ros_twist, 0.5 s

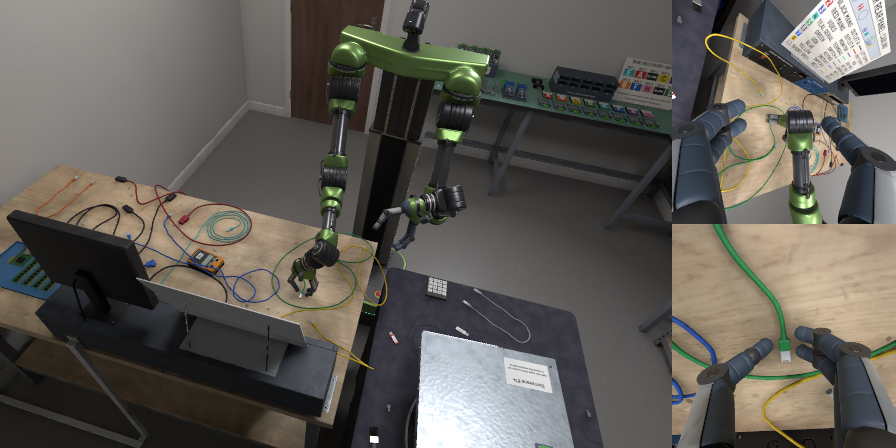R 705 -119 880, 6 1 -100, -11 99 0, 24, tips 0 -21 145, 12 20 146, -12 20 146. L 645 136 1235, 62 -47 -63, 11 -75 66, 84, tips 0 51 145, 12 -50 147, -12 -50 147. Base. Camera 1511 200 2107, -68 -19 -70, -34 94 8

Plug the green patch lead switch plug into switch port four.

right_twist: {linear: {x: -0.001, y: 0.000, z: -0.003}, angular: {x: 0.00, y: 0.00, z: 0.00}}
right_gripper: {position: 0.017}
right_thumb: {thumb_x: 0.000, thumb_y: 0.008, thumb_z: 0.000}
right_index: {index_x: 0.000, index_y: -0.008, index_z: -0.001}
right_middle: {middle_x: 0.000, middle_y: -0.009, middle_z: 0.000}
left_twist: {linear: {x: 0.000, y: 0.000, z: 0.000}, angular: {x: 0.00, y: 0.00, z: 0.00}}
left_gripper: {position: 0.084}
left_thumb: {thumb_x: 0.000, thumb_y: 0.000, thumb_z: 0.000}
left_index: {index_x: 0.000, index_y: 0.000, index_z: 0.000}
left_middle: {middle_x: 0.000, middle_y: 0.000, middle_z: 0.000}
cmd_vel: {linear: {x: 0.000, y: 0.000}, angular: {z: 0.000}}
